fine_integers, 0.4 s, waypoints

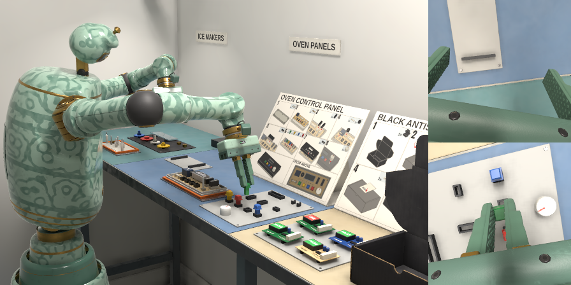R 562 -402 89, 16 -37 -92, -92 -39 -1, 13. L 405 191 152, 3 -41 -91, -100 -7 0, 110. Base. Camera 228 -1875 556, 16 96 -23, 99 -16 0
56203,-40191,8863,23932,-15946,5070,1273,40499,19120,15207,20608,-19209,4504,10971,0,0,0

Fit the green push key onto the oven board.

48840,-25894,11235,23906,-15932,5031,673,40486,19137,15203,20608,-19211,4510,10972,-3,-16,0
